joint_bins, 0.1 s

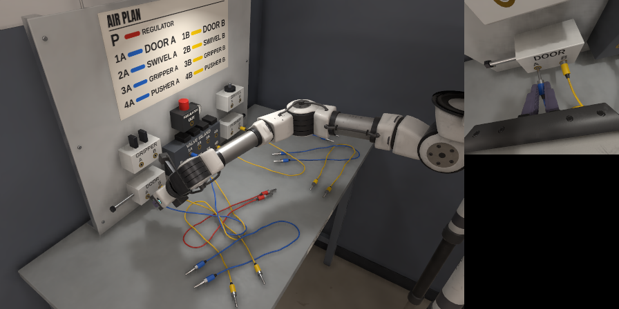R joints 5 84 -95 80 -136 76 83, 869 341 910, 65 1 -76, 0 -100 0, 12. Torso joints 682. Base. Camera 288 804 1576, 47 -67 -57, -82 -57 0

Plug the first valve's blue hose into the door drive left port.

126 128 128 123 129 126 125 1 128 128 128 128
